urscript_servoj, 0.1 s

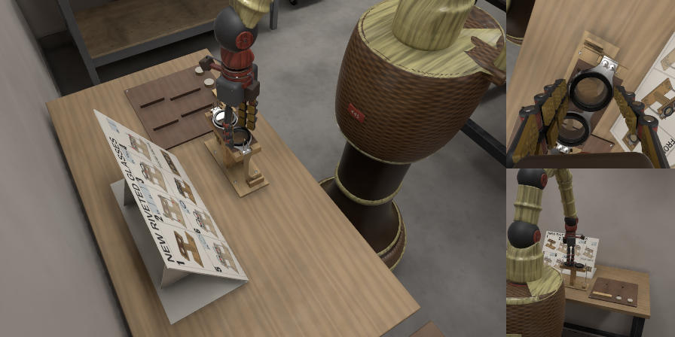R joints 9 16 39 96 0 28 -124, 535 -75 165, 1 0 -100, 90 43 1, 65. Torso joints 416. Base. Camera 860 465 858, -34 -49 -80, -83 56 1
servoj([0.1508, 0.2833, 0.6795, 1.6819, 0.0061, 0.4844, -2.1681])
rq_move(130)
set_torso([0.416])
set_base([0.000, 0.000, 0.0000])

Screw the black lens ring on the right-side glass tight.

servoj([0.1508, 0.2831, 0.6791, 1.6810, 0.0102, 0.4870, -2.3809])
rq_move(159)
set_base([0.000, 0.000, 0.0001])
